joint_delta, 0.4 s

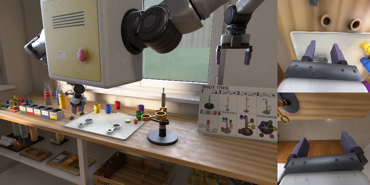R joints -21 125 15 124 114 -65 20, 398 -364 1238, 0 0 -100, 34 -94 0, 94. L joints 65 82 -117 106 52 -53 138, 295 543 878, -1 25 -97, 100 4 0, 47. Torso joints 561. Base. Camera -432 -508 1294, 78 58 -23, 59 -81 0

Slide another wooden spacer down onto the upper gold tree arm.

R498500500500498501501500 L484487475355593590453500 T501 B500500500
